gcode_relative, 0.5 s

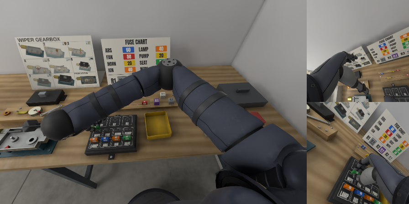R 455 111 71, 3 -1 -100, 96 -27 3, 4, tips 15 37 124, 24 55 126, 6 56 125, -10 42 56, -22 42 51. L 587 60 523, 0 0 -100, -100 0 0, 96, tips 15 12 123, 21 -106 124, 4 -106 125, -13 -107 122, -28 -104 102. Base. Head -20 47. Camera 125 -27 507, 64 -23 -73, -34 -94 0

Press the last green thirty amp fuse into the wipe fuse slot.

T1 G91 G1 X1.3 Y0.4 Z-8.6 A0.5 B-0.2 C0.5 S0.0
